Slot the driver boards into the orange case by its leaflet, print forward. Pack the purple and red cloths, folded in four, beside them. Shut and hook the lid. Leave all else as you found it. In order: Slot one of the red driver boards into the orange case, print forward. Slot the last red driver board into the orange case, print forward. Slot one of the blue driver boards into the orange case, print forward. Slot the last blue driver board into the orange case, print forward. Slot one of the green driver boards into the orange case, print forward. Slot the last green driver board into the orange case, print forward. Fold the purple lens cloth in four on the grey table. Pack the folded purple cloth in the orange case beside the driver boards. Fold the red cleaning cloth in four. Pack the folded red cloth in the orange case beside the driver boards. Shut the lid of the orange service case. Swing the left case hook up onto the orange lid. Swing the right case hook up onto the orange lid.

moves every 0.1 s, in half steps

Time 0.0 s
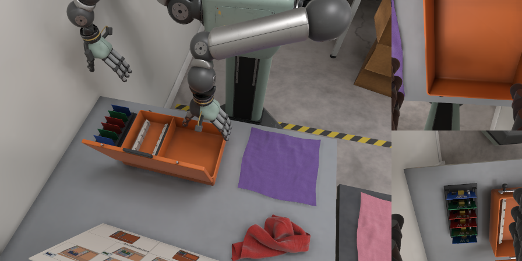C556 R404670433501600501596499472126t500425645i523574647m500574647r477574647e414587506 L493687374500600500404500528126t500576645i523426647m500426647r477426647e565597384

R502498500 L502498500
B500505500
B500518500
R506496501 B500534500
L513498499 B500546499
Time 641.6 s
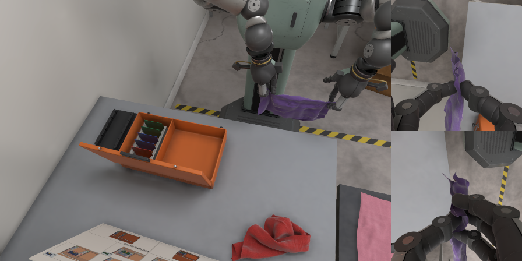C556 R544677404520598503528492595000t500497643i523504644m500514647r477501644e468589445 L595678387484598513472508404000t500511643i523422645m500494643r477413642e674602411

R509522531507498506500 L507522530502502490500
R507528530507498506500 L507528530502502490500
R506536526507500504500 L508536527504500491500
R503540521507500504500 L506538520504500493500
R501540513505500503500 L502538511503500495500
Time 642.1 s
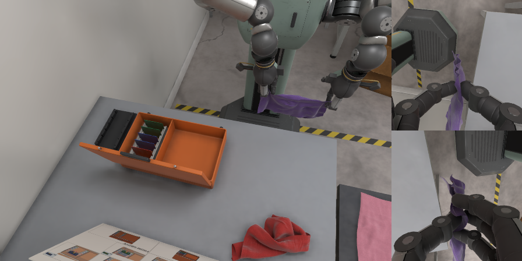C556 R546686411515598509528487595000t500497643i523504644m500514647r477501644e471591440 L597686394493598516472513405000t500511643i523422645m500494643r477413642e672603408

R501538506503500503500 L499538506501502496500e485504484
R500538502 L499538504501502496500
R498538501502498500500 L500536502
R498540501502498500500 L498538501500500498500
R500540502502500500500e513518480 L498540501
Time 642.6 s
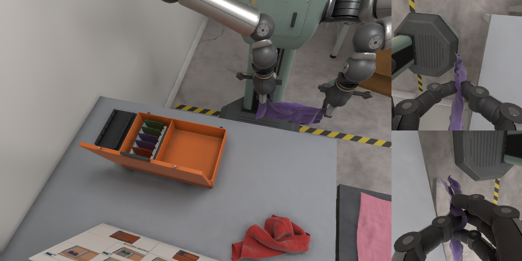C556 R546696411513598512528485595000t500497643i523504644m500514647r477501644e474597435 L597697395496598517472515405000t500511643i523422645m500494643r477413642e668606403

R499542504501500502500 L500540502500500498500e490526479
R499540504501500502500 L501540502500500498500e490526479
R500538502502500500500 L500538502500500498500
R500534502502500500500 L497534503
R498530501 L497528503500500498500
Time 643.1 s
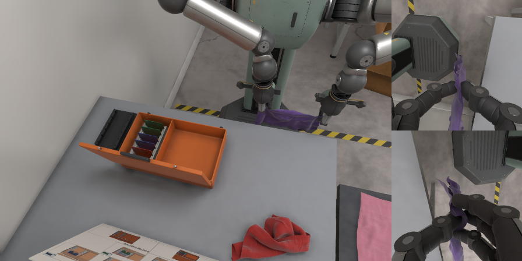C556 R546707411512598514528483595000t500497643i523504644m500514647r477501644e476602430 L597708395498598518472517406000t500511643i523422645m500494643r477413642e666611399

R498520501 L500520502
R499514504500500500500 L500512502
R499508504 L500506502
R500502502 L500502502
hold
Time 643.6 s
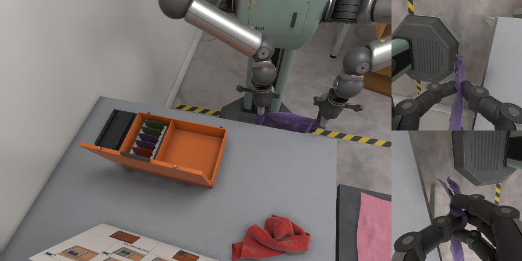C556 R546711411512598515528483594000t500497643i523504644m500514647r477501644e477604428 L597712394498598518472517406000t500511643i523422645m500494643r477413642e665613397

hold
hold
hold
R498500501 L498500501
R498502500 L498500500
R497504495 L497502495
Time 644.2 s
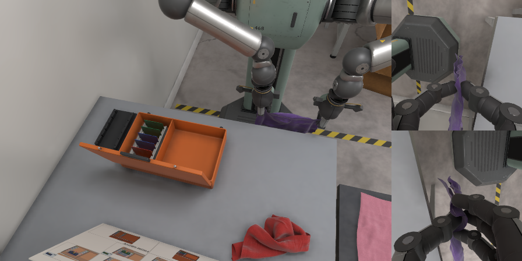C556 R546711411512598515528483594000t500497643i523504644m500514647r477501644e477604428 L597712394498598518472517406000t500511643i523422645m500494643r477413642e665613397

R496506491 L496504491
R494508488 L494508488
R493510484 L493510484
R490510479 L492510480
R491510477 L491510477
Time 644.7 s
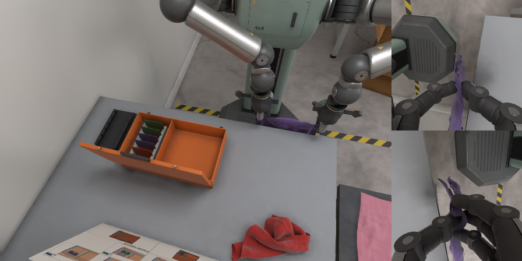C556 R545714406512598515528482594000t500497643i523504644m500514647r477501644e478606427 L596714390498598518472517406000t500511643i523422645m500494643r477413642e662614395

R489508475 L491508477
R489506475 L491504475
R489504475498500501500 L490502473e479496491
R490502473 L490502473498500500500e479496491
R490500473498500501500 L490500473496500499500e481498492
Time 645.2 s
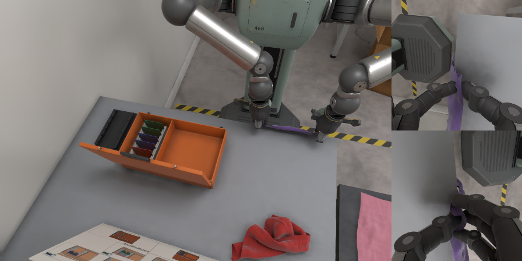C556 R543716399511598514528483595000t500497643i523504644m500514647r477501644e479608425 L594716382499598518472517406000t500511643i523422645m500494643r477413642e658614392

R490500473498500501500 L490500473e481498492
R490500473496500501500 L490500473496500501500
R490500471496500501500 L488500473
R488500473497500503500e515498495 L488500473
R488500473e518498494 L490500471498500500500
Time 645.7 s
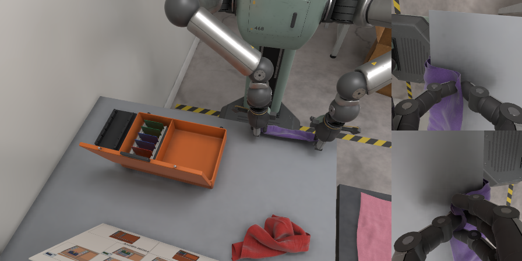C556 R540716391510599512528486595000t500497643i523504644m500514647r477501644e481608425 L591717374498599516472515405000t500511643i523422645m500494643r477413642e654614391

R490500471498500501500e512502494 L490500471496500499500
R490500471496500501500e512504494 L490500473
R488500473 L490500473496500501500
R488500473498500501500 L490498473
R490500473498500501500 L490498473
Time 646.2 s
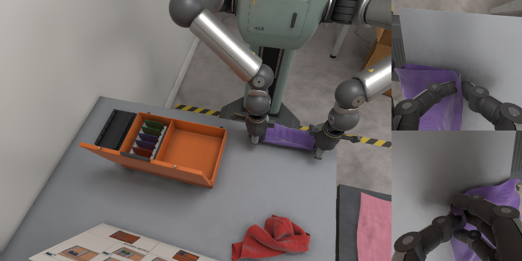C556 R538717382508599510528488595000t500497643i523504644m500514647r477501644e484608423 L589717366498599513472512405000t500511643i523422645m500494643r477413642e649614389

R490500473498500501500 L490500473498500500500
R488500473496500501500 L490500473496500501500
R488500473 L488500471
R490500473 L490498471496500501500e486518489
R490500471498500501500 L490500473e486520489
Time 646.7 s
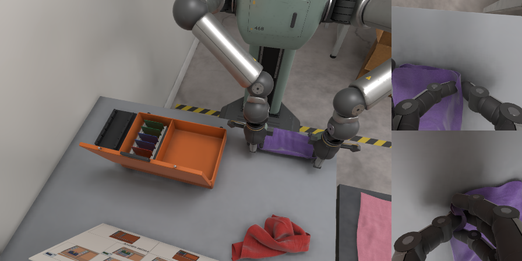C556 R535717374508599508528490595000t500497643i523504644m500514647r477501644e487610422 L586718357498599511472510405000t500511643i523422645m500494643r477413642e645616387

R490500471496500501500 L490500473
R489498475 L489498475498500501500
R491498477 L491496477
R492498482498500501500 L492498482
R493500486 L493500484498500500500
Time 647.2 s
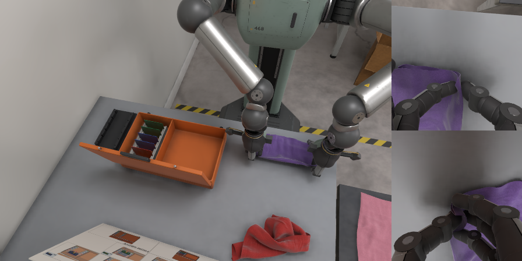C556 R533717367507600506528492596000t500497643i523504644m500514647r477501644e490611421 L584718350497599510472508404000t500511643i523422645m500494643r477413642e641618385

R494500488 L494500488
R496500493498500500500 L497498493498500500500
R497498497 L499498498
hold
hold
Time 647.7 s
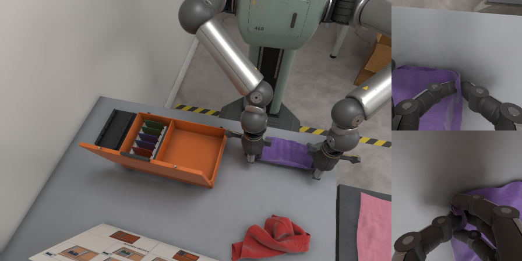C556 R533717364507600505528493596000t500497643i523504644m500514647r477501644e490612420 L583718348497600509472507404000t500511643i523422645m500494643r477413642e640618385

hold
R500504502 L500502502
R498508501 L498506501t500492497m500511496
R498506500t500503498i500501500m500491497r500502500 L498506500t500493498m500508497
R498502500t500498500i500503501m500493498r500505501 L498502500t500494498m500507497r500497498
R498500500t500490502i500508502m500499499r500511502 L499498498t500497499i500494497m500503499r500496497
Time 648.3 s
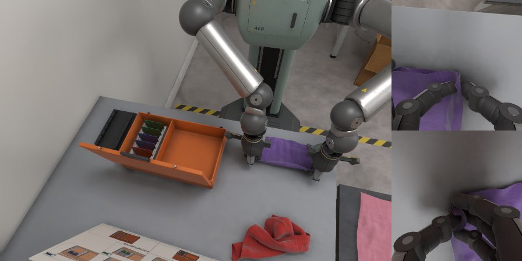C556 R533719364507600505528493596000t500496643i523504645m500513647r477503644e491613420 L583719347497600509472508404000t500512644i523422645m500494644r477413641e639619384

R497498497t500492502i500505502m500496499r500507502 L497498495t500501500i500483490m500497501r500493495
R497498495t500489502i500506501m500500499r500508501 L497498495t500507501i500482489m500489502r500488491
R497498493t500496501i500503501r500503501 L497498495t500504501m500492502r500488491
R496498493t500495500i500505500m500504500r500505500 L497498493t500506501i500489491m500491502
R496498493t500493500i500507500m500507500r500507500 L496498493t500507501m500492501
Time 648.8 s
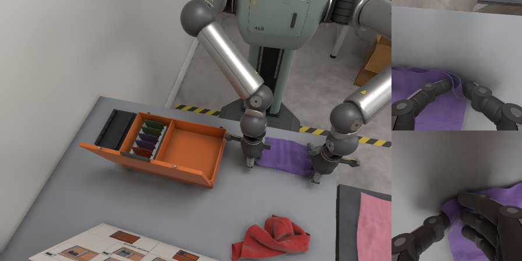C556 R532719362507600505528493596008t500486645i523512647m500512646r477512646e492614419 L583719345497600509472507404013t500516645i523403634m500486646r477403634e638619384

R496498493t500490500i500510500m500510500r500510500e506514493 L496498493t500508500m500492500r500496497
R494500490e506518491 L494498490t500506500m500495500r500496496
R493500488e508516492 L494498488r500496496
R494498488e512512493 L494498488
R494496488 L494498488
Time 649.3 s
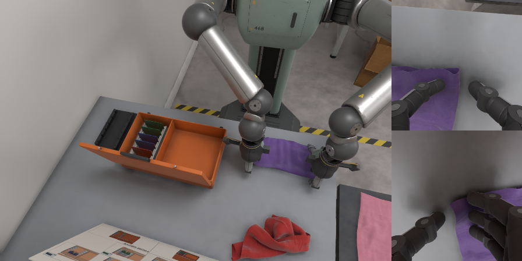C556 R531719358507600505528493596027t500477645i523522647m500522646r477522646e493616418 L582719342497600509472508404027t500523645i523398629m500479646r477399630e635619383

R494494488 L494496488
R494490488 L494490488
R496484491 L496482491
R497470495 L497468495
R498460500 L498460500
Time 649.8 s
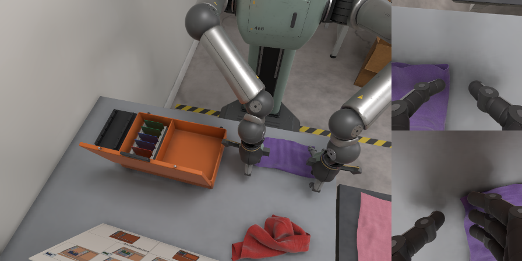C556 R530715355507600505528493596028t500476645i523522647m500522646r477522646e495615418 L581716339497600509472507404028t500524645i523398629m500479646r477398629e632618383

R498470501 L498470501
hold
L500498502
R500500502
R499498504t500498500i500502500m500502500r500502500 Lt500502500m500498500
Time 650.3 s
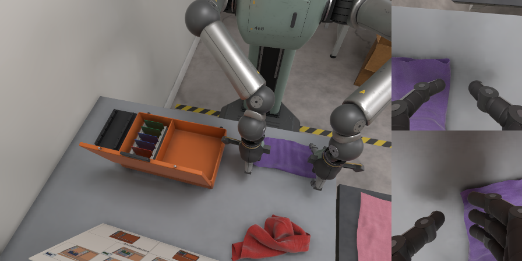C556 R530712355507600505528493596028t500476645i523522647m500522646r477522646e495613419 L581712338497600509472507404028t500524645i523398629m500479646r477398629e632616384

R500492508500502500500t500495500i500506500m500505500r500505500 L499492506498504501500t500505500m500494500
R502484511498506500500t500492500i500509500m500509500r500508500 L496486509498508501500t500508500m500491500
R506470518496514501500t500491500i500509500m500509500r500509500 L491474512498514501500t500510500m500490500
R509460525494520501500t500493500m500507500 L488464516498520501500
R512456529492524498500 L485458519495526503500
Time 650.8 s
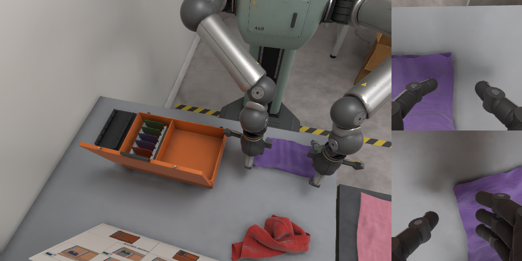C556 R531707358507600502537496593046t500468645i523531647m500531646r477531647e491609421 L579708340497600507462505408047t500533645i523398629m500468647r477398629e633613385

R515456532492526498500 L485460521495530505500t500502500
R517466535494528499500i500501500 L485466521495532505500
R519476535496528499500 L485476521495532503500
R520486536498528500500 L485486519498530501500e490482508
R520488536500530500500 L485492519500530502500
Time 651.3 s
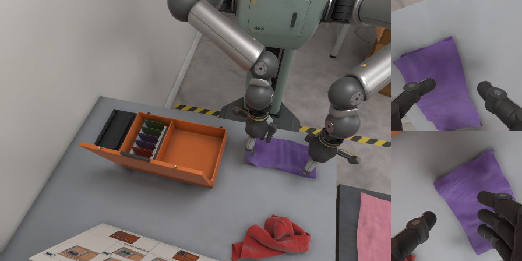C556 R536699366507600494560501580049t500466645i523533647m500533646r477533647e483605426 L575700345495600504437500422050t500534645i523398629m500467646r477398629e635607388

R522490536500530498500 L485494521502532500500
R525490535502528499500 L485494521500532500500
R527492535502528499500 L485496521500532500500
R531494536500530500500e509496498 L487496522500532500500
R531494536500530500500 L487496522500532500500
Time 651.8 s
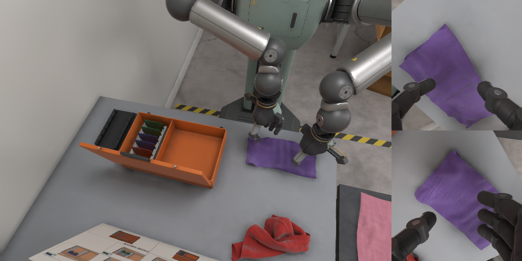C556 R542697375505600493579500561049t500466645i523533647m500533646r477533647e483604426 L571699350496600506417500444050t500534645i523398629m500467646r477398629e632604389

R531494536500528500500 L487496522500532500500
R529496533500526498500 L487498520500528500500
R526498529500524498500 L488498516500524500500
R520498521502516500500 L493498511500518500500
R511498513502508500500 L496498507500510500500
